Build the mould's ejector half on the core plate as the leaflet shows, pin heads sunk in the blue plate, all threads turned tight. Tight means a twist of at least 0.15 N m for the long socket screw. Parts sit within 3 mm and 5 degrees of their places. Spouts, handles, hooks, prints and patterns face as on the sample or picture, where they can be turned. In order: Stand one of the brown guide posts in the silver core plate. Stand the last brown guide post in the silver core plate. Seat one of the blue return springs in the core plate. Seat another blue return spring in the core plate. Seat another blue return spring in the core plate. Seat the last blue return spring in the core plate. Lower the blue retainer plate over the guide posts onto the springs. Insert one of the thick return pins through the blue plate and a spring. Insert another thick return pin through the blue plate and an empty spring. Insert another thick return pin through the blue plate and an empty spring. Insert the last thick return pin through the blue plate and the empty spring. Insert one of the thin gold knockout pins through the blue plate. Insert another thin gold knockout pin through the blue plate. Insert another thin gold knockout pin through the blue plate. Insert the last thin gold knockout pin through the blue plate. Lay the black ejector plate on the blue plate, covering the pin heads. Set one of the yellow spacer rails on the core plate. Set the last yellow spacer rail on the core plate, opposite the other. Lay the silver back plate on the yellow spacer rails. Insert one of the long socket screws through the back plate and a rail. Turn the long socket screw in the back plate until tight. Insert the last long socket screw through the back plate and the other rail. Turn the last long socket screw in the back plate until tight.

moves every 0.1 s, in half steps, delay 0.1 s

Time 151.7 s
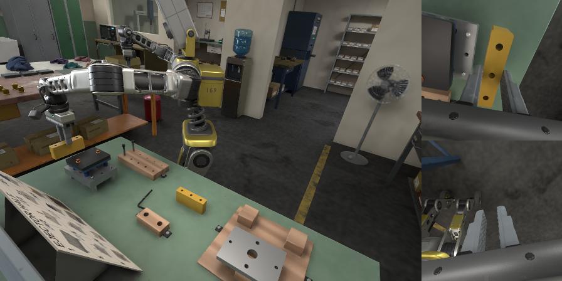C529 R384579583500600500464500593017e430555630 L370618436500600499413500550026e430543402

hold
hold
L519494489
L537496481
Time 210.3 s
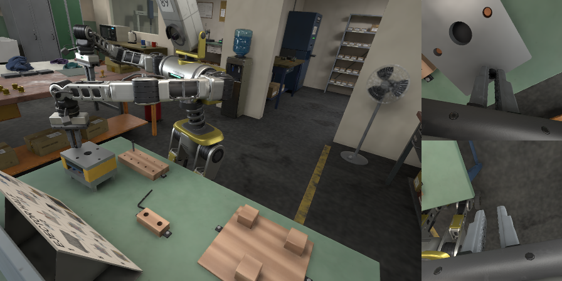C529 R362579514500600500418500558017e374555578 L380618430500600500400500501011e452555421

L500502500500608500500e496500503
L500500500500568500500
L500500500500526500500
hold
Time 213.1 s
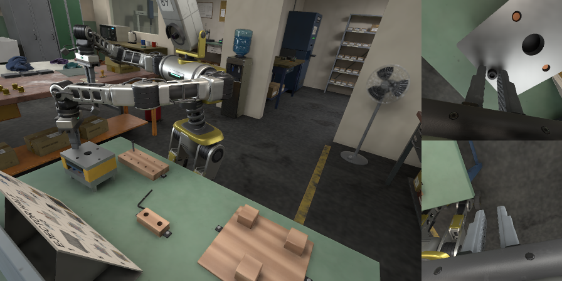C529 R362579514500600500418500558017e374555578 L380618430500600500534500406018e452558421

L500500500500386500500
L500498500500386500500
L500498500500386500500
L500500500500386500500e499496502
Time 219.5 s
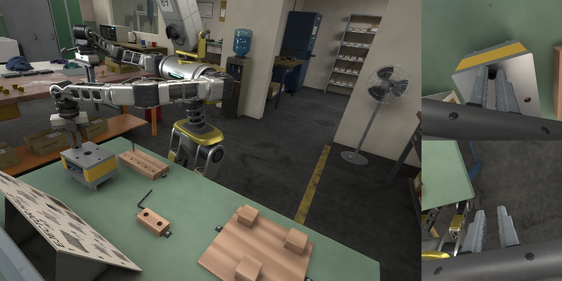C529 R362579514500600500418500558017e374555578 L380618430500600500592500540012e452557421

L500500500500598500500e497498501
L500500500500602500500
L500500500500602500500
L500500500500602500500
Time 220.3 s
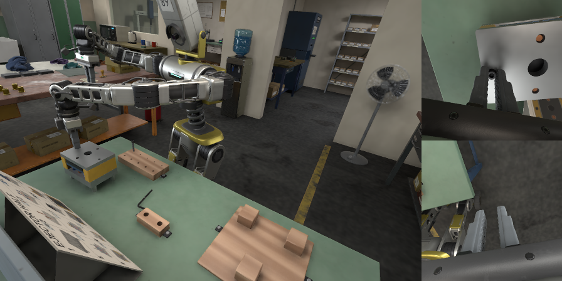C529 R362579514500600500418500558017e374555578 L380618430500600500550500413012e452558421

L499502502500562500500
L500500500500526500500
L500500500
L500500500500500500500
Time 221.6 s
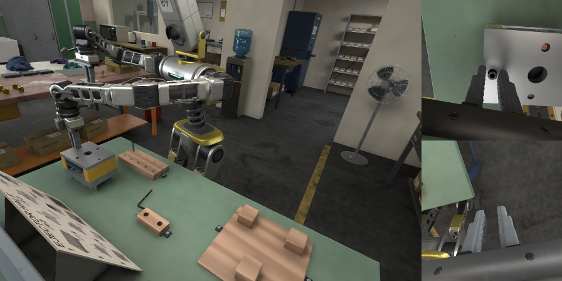C529 R362579514500600500418500558017e374555578 L380618430500600500593500463018e452558421

L500500500500384500500
L500502500500386500500
L500500500500386500500e500494500
L500500500500386500500
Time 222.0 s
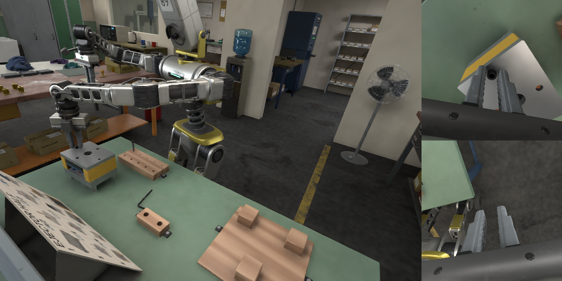C529 R362579514500600500418500558017e374555578 L380618430500600500594500534018e452557421

L500498500500386500500
L500500500500396500482
L500500500500454500500
L500500500500518500500e498494499
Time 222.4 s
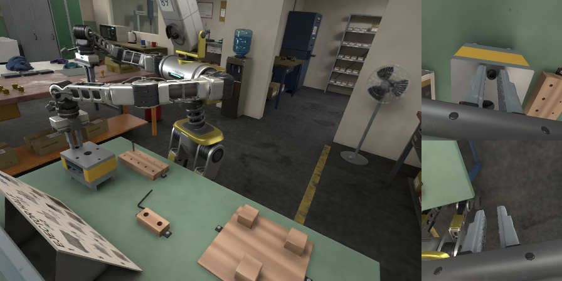C529 R362579514500600500418500558017e374555578 L380618430500600500545500589012e452557421

L500500500500552500500
L500500500500556500500
L500500500500536500500
L500500500500514500500
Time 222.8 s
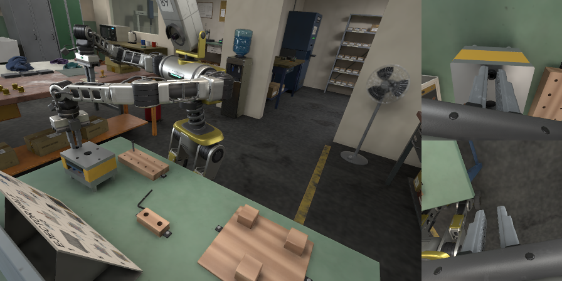C529 R362579514500600500418500558017e374555578 L380618430500600500571500571013e452557421

hold
hold
L500500500500538500500
L500500500500574500500
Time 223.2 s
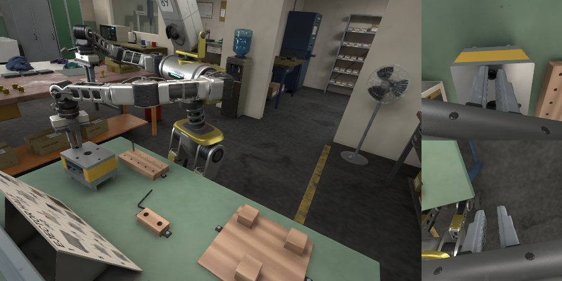C529 R362579514500600500418500558017e374555578 L380618430500600500574500567012e452557421

L500500500500590500500
L500500500500590500500e501494498
L501500498500590500500
L501500498500592500500
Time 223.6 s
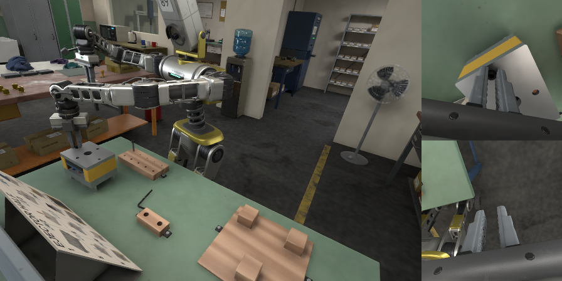C529 R362579514500600500418500558017e374555578 L380618430500600500599500510012e452557421

L498502499500594500500
L500502500500586500510
L499502502500554500505
L500500500500522500500
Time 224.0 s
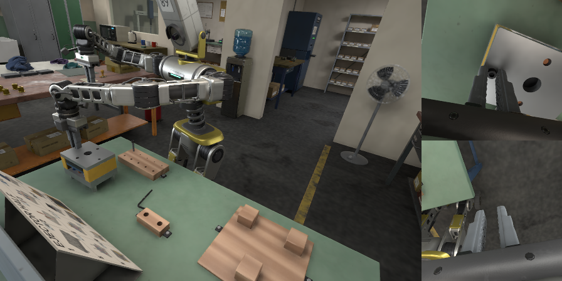C529 R362579514500600500418500558017e374555578 L380618430500600500587500451022e452558421

hold
L500500500
hold
hold
hold
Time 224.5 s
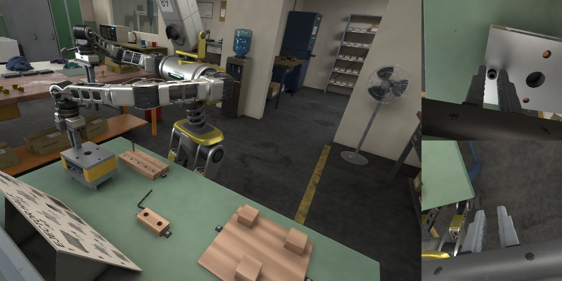C529 R362579514500600500418500558017e374555578 L380618430500600500585500447018e452558421

hold
L500478500500496500500
L502458501500490500500
L508460506500478500500e506468492
L514478512500468500500e509478487
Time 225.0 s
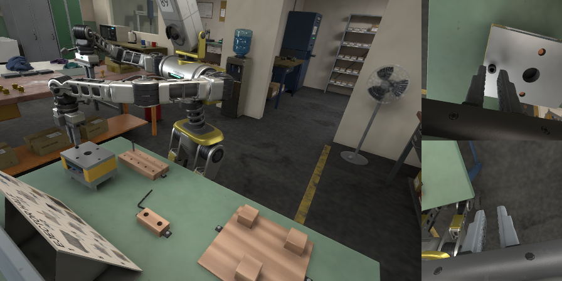C529 R362579514500600500418500558017e374555578 L381612431500600500589500454018e452554420

L516490513500462500500
L513496513500462500507
L513502513500462500500
L512500511500460500500
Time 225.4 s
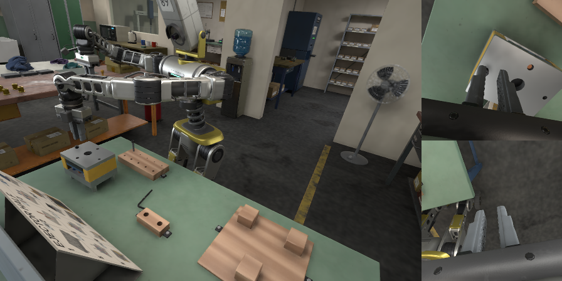C529 R362579514500600500418500558017e374555578 L384611433500600500598500480025e454553417

L512500511500460500500
L512502511500462500500
L512502511500462500500
L513502513500462500500e503492495
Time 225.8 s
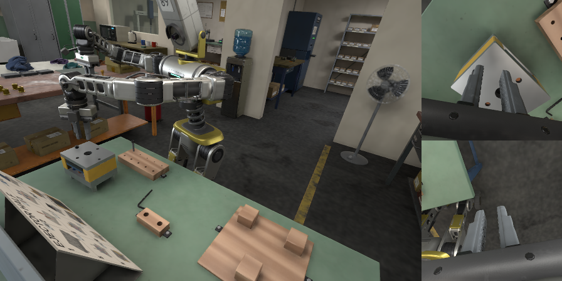C529 R362579514500600500418500558017e374555578 L387611436500600500600500509025e456553415

L515502514501462498500
L515504514500460500500
L517506515500460500500
L517506515500462500500
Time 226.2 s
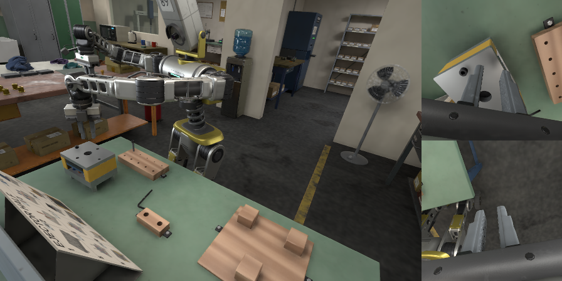C529 R362579514500600500418500558017e374555578 L390612439500600499593500537025e457552414

L519504516501462498500
L519504516500462500500
L517504515500460500500e508492493
L517506515500460500500
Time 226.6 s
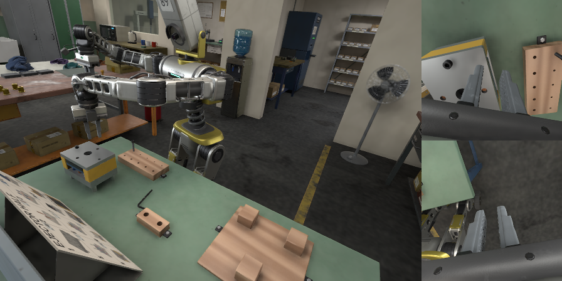C529 R362579514500600500418500558017e374555578 L394613442500600499579500561025e459551412

L516504517500462500500
L519504516500462500500
L519504516502462501500
L519506516502460501500
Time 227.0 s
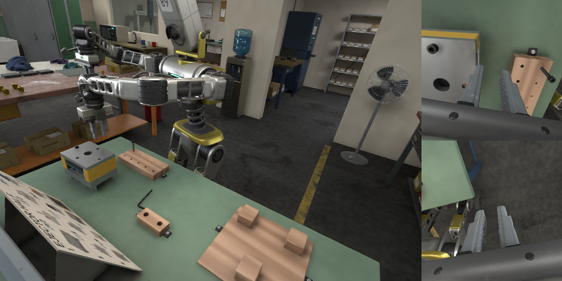C529 R362579514500600500418500558017e374555578 L398614446500600500558500581025e460551410

L517506515501460498500
L515504514501464498500
L510502512500478500500
hold
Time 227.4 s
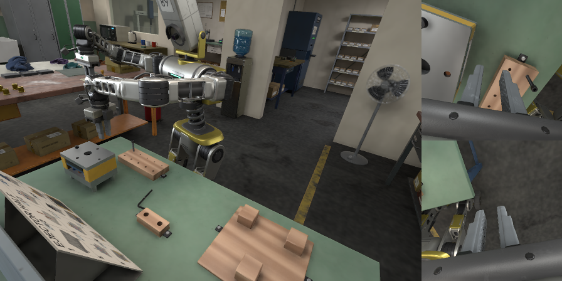C529 R362579514500600500418500558017e374555578 L401615449500600500537500593025e461551410

hold
hold
L506502505500484500500e500494500
L512504511500468500500e504492497
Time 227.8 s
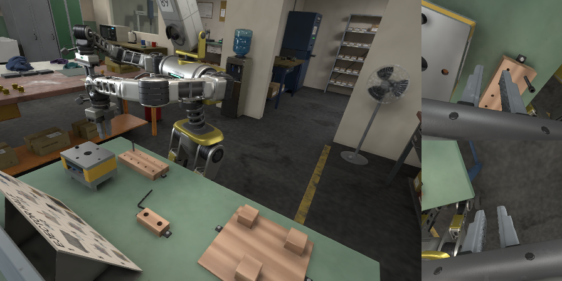C529 R362579514500600500418500558017e374555578 L401615449500600500533500594025e461551410

L516504513500462500500e504492497
L518504514500462500500
L515504514500460500500
L515504514500460500500
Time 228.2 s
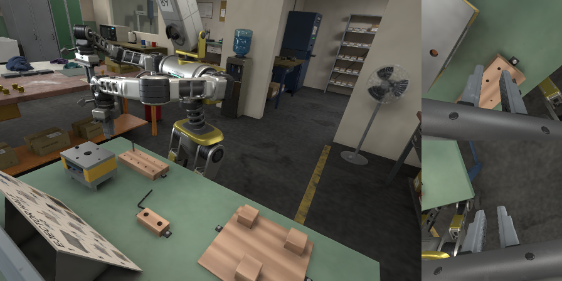C529 R362579514500600500418500558017e374555578 L405616453500600500501500600025e461550409

L517504515501462498500
L515504514501462498500
L515506514500462500500
L515506514500462500500
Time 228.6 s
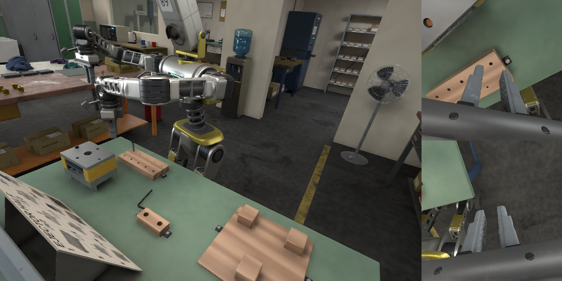C529 R362579514500600500418500558017e374555578 L408617455500600500477500597025e462550409

L517504515500460500500
L515504514500460500500e504492497
L515504514500462500500
L515504514500462500500
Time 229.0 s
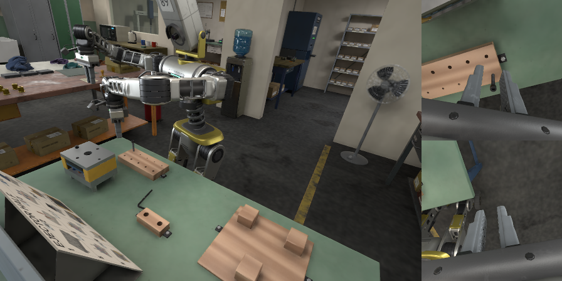C529 R362579514500600500418500558017e374555578 L411618458500600500450500586025e462549409

L515504514500462500500
L514504512500462500500
L512504511500462500500
L512504511500460500500
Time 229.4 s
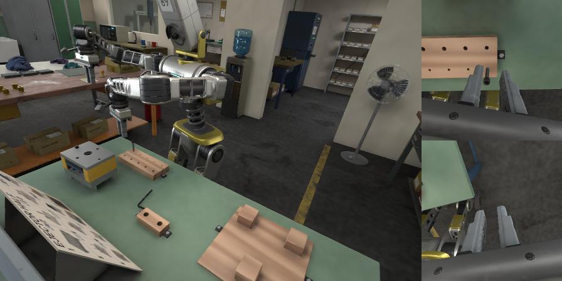C529 R362579514500600500418500558017e374555578 L414619461500600500428500569025e462549409

L512504511500460500500
L512504511500462500500e499494502
L511506510500462500500e499494502
L509504509502462501500e499496502
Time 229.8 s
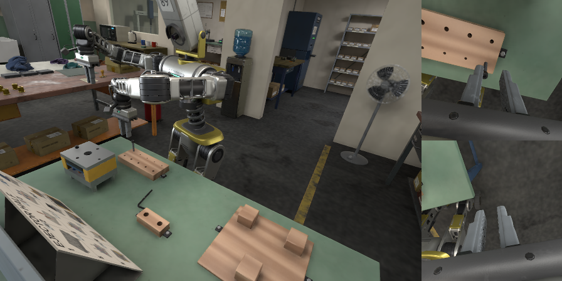C529 R362579514500600500418500558017e374555578 L417620463500600500411500546025e462549409

L509504509500460500500
L509506509500462500500
L515516514500476500500
L520524517500488500500
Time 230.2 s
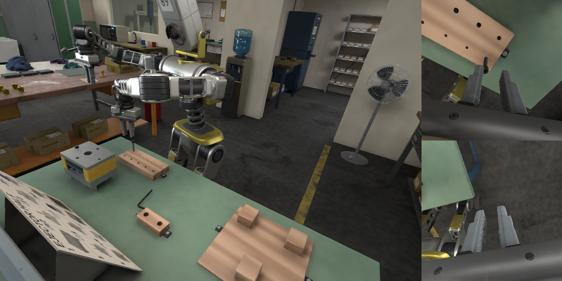C529 R362579514500600500418500558017e374555578 L419621466500600500403500522025e461549410

L515518514
hold
hold
hold
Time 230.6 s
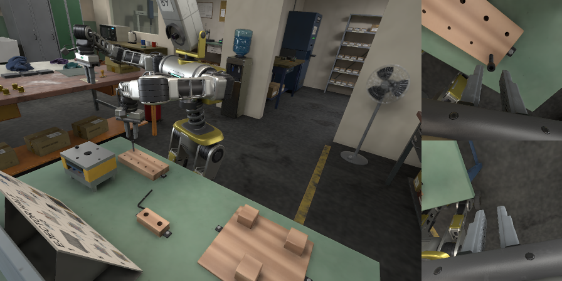C529 R362579514500600500418500558017e374555578 L421624467500600500402500520025e461550410

L501512498
L501522498
L500528500
L500524500
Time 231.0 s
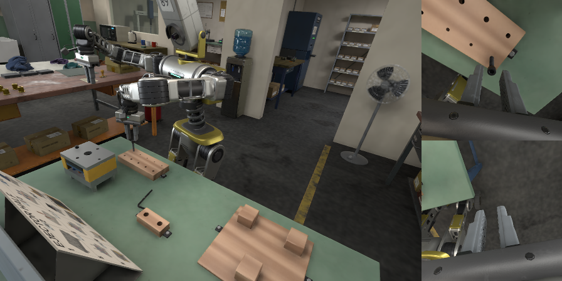C529 R362579514500600500418500558017e374555578 L421627467500600500402500521025e460552410

L500516500
hold
hold
L500500500500500500476
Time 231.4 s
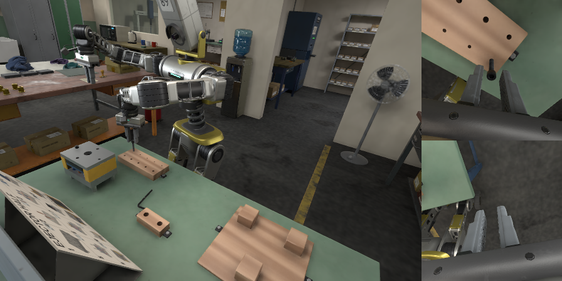C529 R362579514500600500418500558017e374555578 L421630467500600500402500521025e460554410

hold
hold
hold
L500494500
L500468500
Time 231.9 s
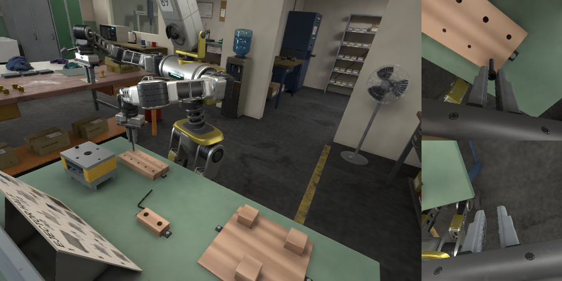C529 R362579514500600500418500558017e374555578 L421630467500600500402500521012e460553410

L500438500500498500500
L499410493500490500500e515446492
L496398482500480500500e524436488
L489404456500472500500
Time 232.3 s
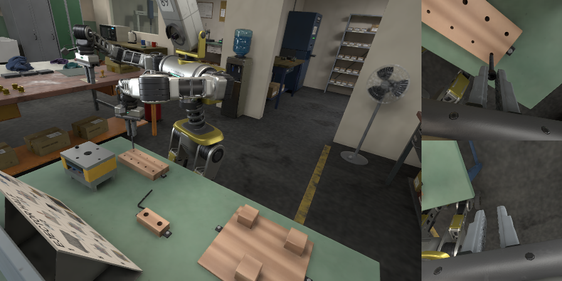C529 R362579514500600500418500558017e374555578 L421615466500600500401500516012e463543409

L482422428501468498500
L478444406501468498500
L476462396500470500500
L475472395500468500500
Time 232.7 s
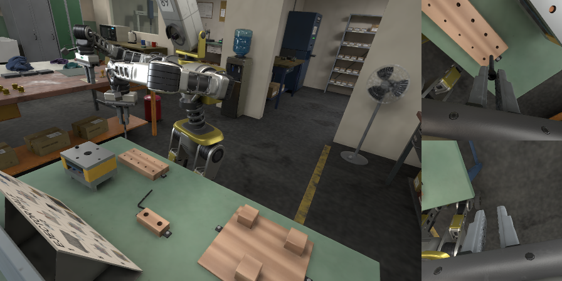C529 R362579514500600500418500558017e374555578 L417600450500600501400500493012e473538402

L476474398498466499500
L476476398498464499500
L477478403499462502500
L480488416499462502500e514494494
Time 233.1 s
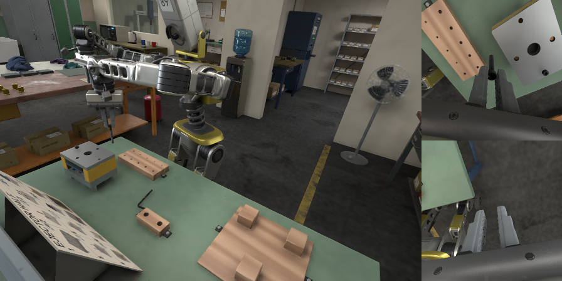C529 R362579514500600500418500558017e374555578 L412594428500600501405501468012e478538399

L483502431498466499500
L488524449498480499500
L492542467
L496534482499498502500
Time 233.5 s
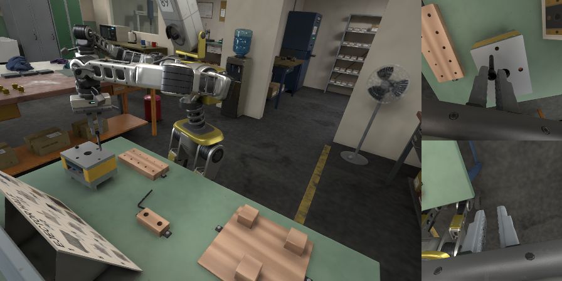C529 R362579514500600500418500558017e374555578 L409597415500600500413500450012e479540398

hold
hold
hold
L500508500
